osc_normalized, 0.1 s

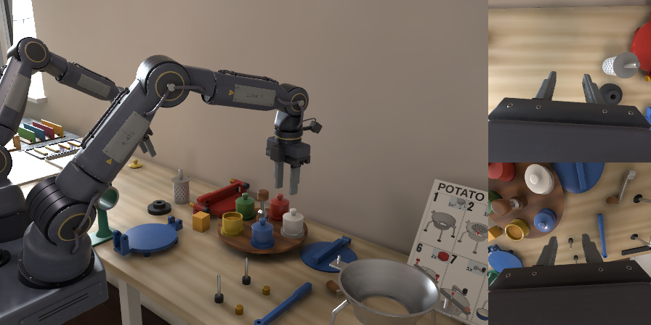R 544 -420 239, -1 0 -100, -17 -99 0, 42. L 620 248 163, 39 -5 -92, -12 -99 1, 46. Base. Camera -332 -1048 687, 71 62 -34, 66 -75 1

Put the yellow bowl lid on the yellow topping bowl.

[-0.001, -0.034, 0.044, 0.000, 0.000, 0.000, 0.23, 0.068, 0.128, -0.014, -0.008, -0.035, 0.060, 0.17, 0.000, 0.000, 0.000]
